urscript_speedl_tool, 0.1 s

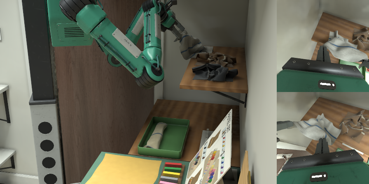R 191 383 1803, 64 72 29, 41 0 -91, 2. L 228 382 1966, 71 70 -6, -8 0 -100, 2. Base. Camera 1629, 0 35 94, 100 1 0

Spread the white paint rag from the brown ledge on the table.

speedl(in_tool([-0.092, -0.006, 0.070, -0.09, -0.15, 0.00]), a=5) # right
rq_move(255) # right
speedl(in_tool([-0.096, 0.000, 0.069, 0.07, -0.12, -0.10]), a=5) # left
rq_move(255) # left
set_base([0.000, 0.000, 0.00])
